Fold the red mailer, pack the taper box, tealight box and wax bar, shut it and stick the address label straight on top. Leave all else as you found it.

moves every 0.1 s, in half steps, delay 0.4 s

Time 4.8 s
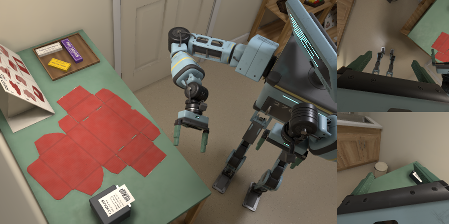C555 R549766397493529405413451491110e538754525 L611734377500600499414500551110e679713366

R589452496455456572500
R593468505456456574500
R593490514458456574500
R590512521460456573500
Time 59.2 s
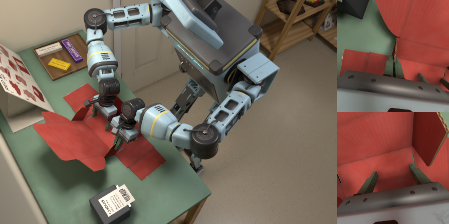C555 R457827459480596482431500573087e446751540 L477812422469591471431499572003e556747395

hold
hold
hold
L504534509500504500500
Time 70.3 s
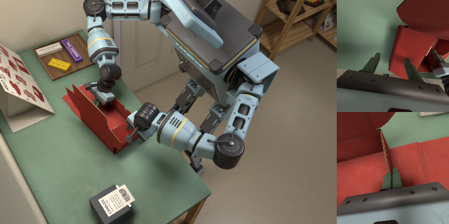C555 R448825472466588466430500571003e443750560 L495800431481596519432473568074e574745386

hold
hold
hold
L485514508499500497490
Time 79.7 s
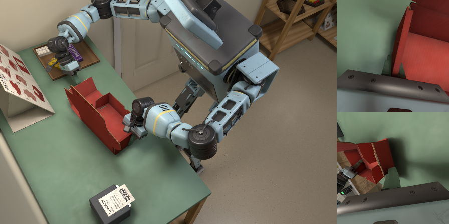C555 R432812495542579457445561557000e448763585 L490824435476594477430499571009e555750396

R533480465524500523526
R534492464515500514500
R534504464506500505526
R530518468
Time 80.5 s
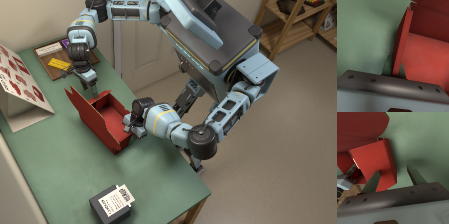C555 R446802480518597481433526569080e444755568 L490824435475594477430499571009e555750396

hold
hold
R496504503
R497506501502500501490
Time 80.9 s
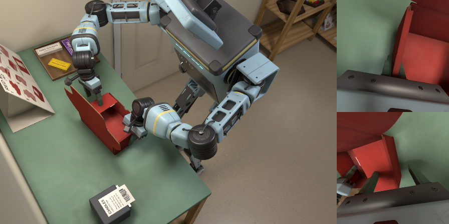C555 R450809476518596481433527569082e444758564 L490824435475594477430499571009e555750396

R502514492
R507524481501498503490
R508532479499502511500
R506534488496504521495
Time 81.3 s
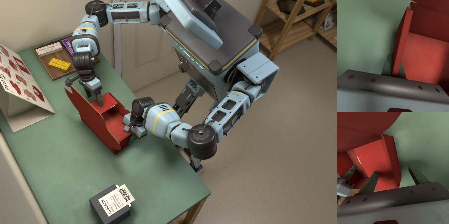C555 R450810476518596481433527569078e444759564 L490824435475594477430499571009e555750396

R503536495498504526500e500500500
R500536500499504529489
R496536503496504529500
R492536507496504529487
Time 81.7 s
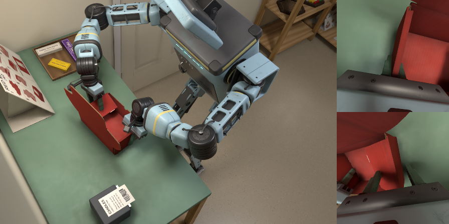C555 R452814473513597480432523569063e444761561 L490824435476594477430499571009e555750396

R488526510499502529500
R487516512499500529488
R488508510498500517500
R488504510499500506487
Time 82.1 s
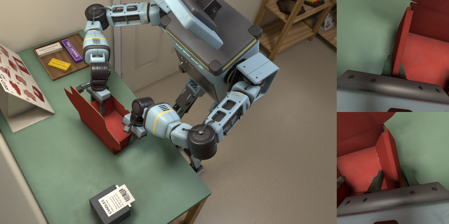C555 R452822473491597477430510571046e444762561 L490824435476594477430499571009e555750396

R490502506
R493502505500502500492
R495502502501502498485
hold
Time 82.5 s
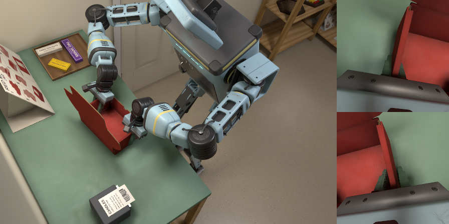C555 R450824475476594475430500571017e445763563 L489824435476594477430499571009e555750396

hold
hold
hold
R498508499501500498509 L498506495498500499509
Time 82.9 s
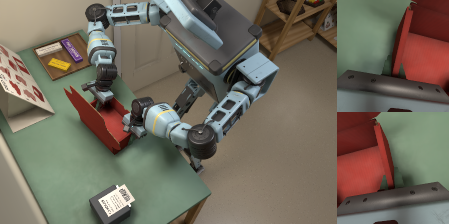C555 R449824475475594476430500571009e445763564 L489824435476594477430499571009e555750396

R498516499 L495502493
R498526499 L495510493
R500530500 L496518494
L497520496
R499526502
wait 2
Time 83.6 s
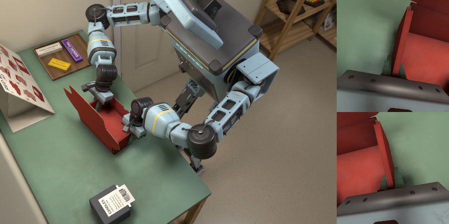C555 R449825475475594476430500571010e445764563 L489824435476594477430499572009e555750397

hold
hold
hold
hold
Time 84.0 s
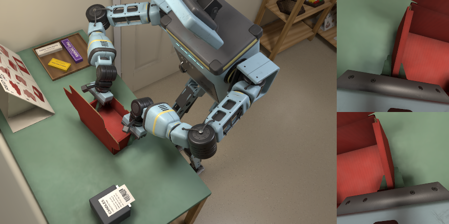C555 R449826475476594477430500571010e445764563 L489824435475594477430499571010e554750397

R498522499499500502521 L498518495498500499521
hold
hold
hold
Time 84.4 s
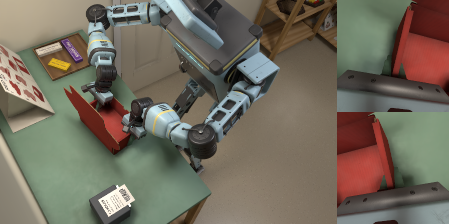C555 R449826475476594477430500571010e445764563 L489824435476594477430499571009e554750397

R500506504497500501500 L501500498
R509466513 L509460509497498501500
R516424522 L515420519
R517402524 L519400521
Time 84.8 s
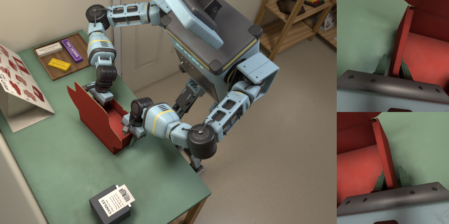C555 R449826475476594477430500571031e445764563 L489825435476594477430500572030e554750397

R511412528501506498530 L521408515502494501514
R490430533505520491500 L516424504512478499500
R469448538505536485500 L513440491519462498500e522470488
R451466543505550480500 L512452481525448499500
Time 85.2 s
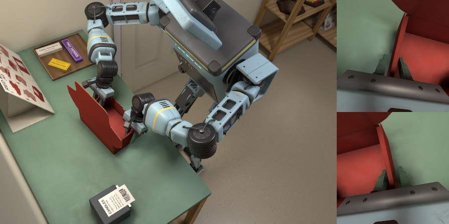C555 R451818478476594476430500571031e444760566 L490816437476594476430500571030e555745396

R442478547507556477500 L512458477529440501500
R440484552510558476500 L512464472530438499500
R440486557510558476500 L510464471530440499500
R444492566508558475500 L510464471530440499500
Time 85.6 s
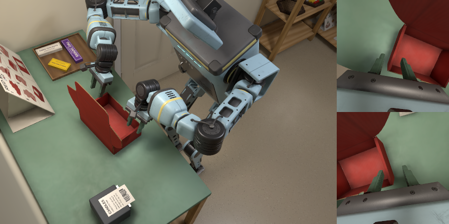C555 R449802485478596482442502581059e444753571 L495798438479596480420495559044e559736394

R449498573505556480500e509490540 L509462473530440499500
R452506581504552488500 L507462472530438499500
R456512592503548495500 L506462471530438499500e539494484
R460520601501546498500 L503462472530440499500e536492487
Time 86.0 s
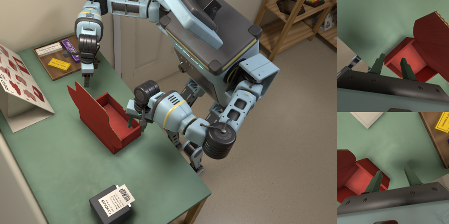C555 R434797499493600496488503599061e445750579 L497788431486599496401486509044e569736388

R464524607500546500500 L496460473527442500500
R466528615500546500500 L485462472523448498500
R466530620500546500500 L471462469517460497500
R466534620500546500500 L460466468504478496500
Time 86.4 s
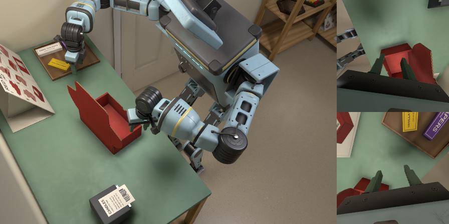C555 R425798515500600500523500597061e448749589 L499781426485598510407489465044e575735385

R467532618500546500500 L448468469495494493500
R469532619500546500500 L438468468491500491500
R473526601500538500500 L444474474490502493500
R486514554500520500500 L470486485
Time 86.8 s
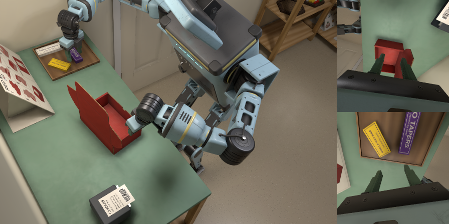C555 R417804540500600500556500583061e457749607 L496772419480596521427499432044e578734384

R497504514
hold
L500502500
hold
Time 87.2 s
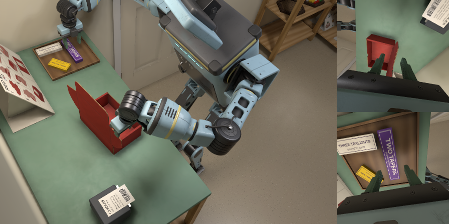C555 R410811567500600499581500559061e467747619 L483764413485598515429500430044e564728392

hold
R501498498 L499502502
L497502501
hold
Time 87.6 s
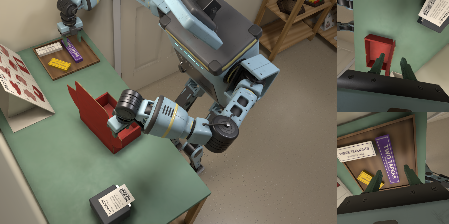C555 R410811567500600500581500559061e467747619 L483764412485598515429500430044e565728392

L499500502
hold
R500502500500500500495
R493524501
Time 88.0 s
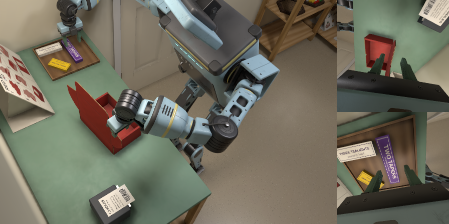C555 R410811567500600500581500559061e467747619 L482764412485598515429500430044e564728392

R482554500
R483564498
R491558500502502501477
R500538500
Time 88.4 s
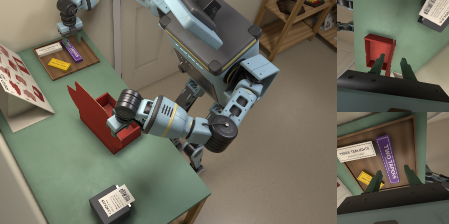C555 R410811567500600500581500559056e467747619 L482764412485598515429500430044e564728392

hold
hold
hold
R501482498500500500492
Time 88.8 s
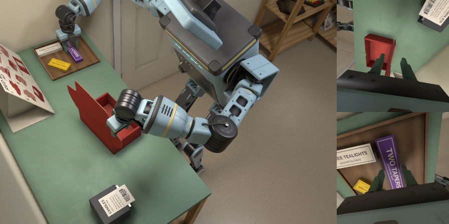C555 R408824567500600500581500558040e464750616 L482764412485598515429500430044e564728392

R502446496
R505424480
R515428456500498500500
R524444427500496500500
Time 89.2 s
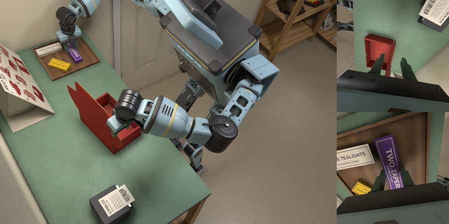C555 R408824567500600500581500558039e464750616 L482764412485598515429500430044e564728392

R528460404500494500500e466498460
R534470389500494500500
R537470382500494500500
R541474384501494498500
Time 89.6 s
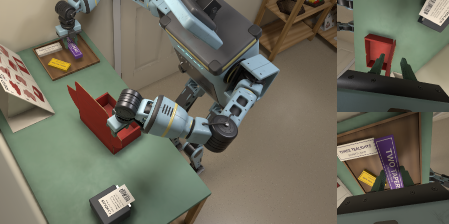C555 R409811562500600500581500559039e464748616 L482764413485598515429500430044e564728392

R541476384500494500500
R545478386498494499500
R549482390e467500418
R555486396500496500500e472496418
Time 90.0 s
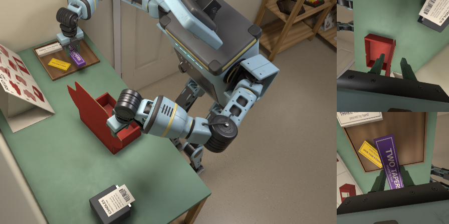C555 R417804539500600501578500562039e456749606 L482764412485598515429500430044e564728392

R562490399500496500500
R569496403500496500500
R577498407
R583502412500496500500
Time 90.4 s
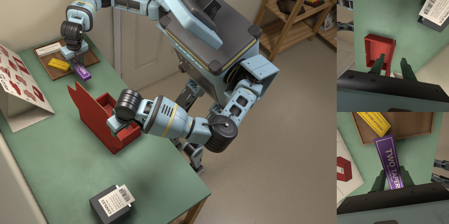C555 R427799514500600500576500565039e448750588 L482764412485598515429500430044e564728392

R585504416
R589508417
R591508418498498499500e510502406
R591508418500496500500
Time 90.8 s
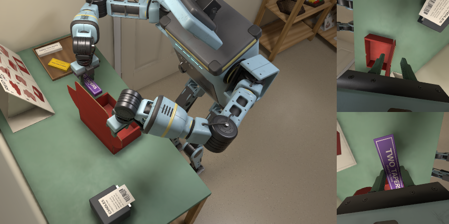C555 R442798492500600500574500567039e443751569 L482764412485598515429500430044e564728392

R588506419
R562506444
R525502477
hold
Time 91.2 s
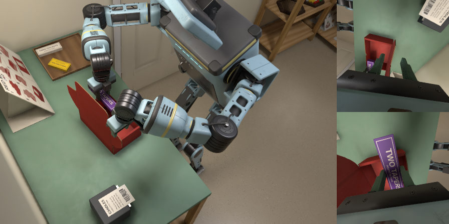C555 R462799473500600500573500568039e444752548 L482764412485598515429500430044e564728392

hold
R499500502
hold
R500512500
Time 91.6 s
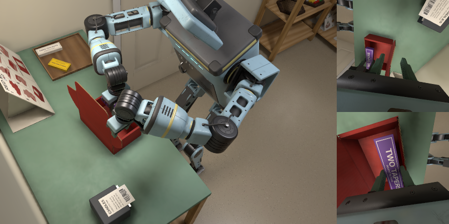C555 R475801461500600501572500569039e448753533 L482764412485598515429500430044e564728392

R496550498
R496584496
R496596494
R496584494498500499500
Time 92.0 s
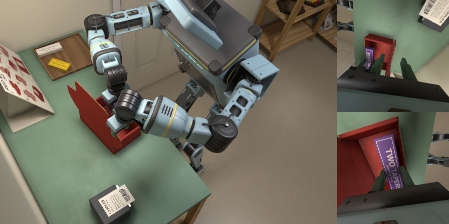C555 R475801461500600500572500569039e448753534 L482764412485598515429500430044e564728392

R497560496
R498536499
R500522500
R500516500500500500510
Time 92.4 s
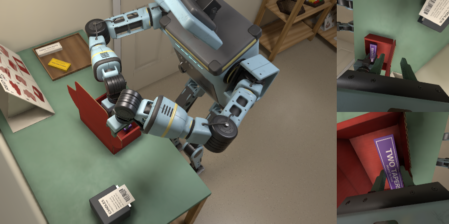C555 R474818461500600501572499569039e449763534 L482764412485598515429500430044e564728392

R500512500500500500507
hold
hold
R500484500
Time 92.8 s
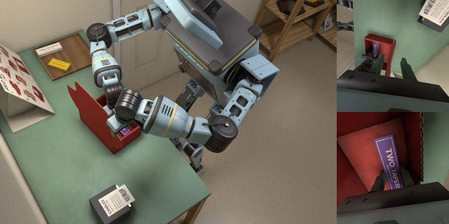C555 R474825460500600500572500569039e450766534 L482764413485598515429500430044e564728392

R500438500
R498400504500500500517
R487398513
R469416529501510498500
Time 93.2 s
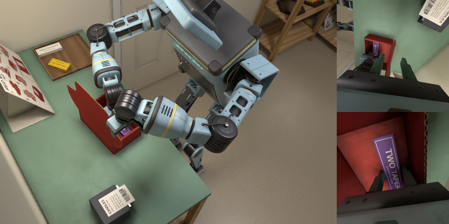C555 R474827460500600500572500569046e450766534 L482764412485598515429500430044e564728392

R448438550501530498500e480464557
R427458568500546500500e479472577
R412474581500554500500
R404484588501556498500
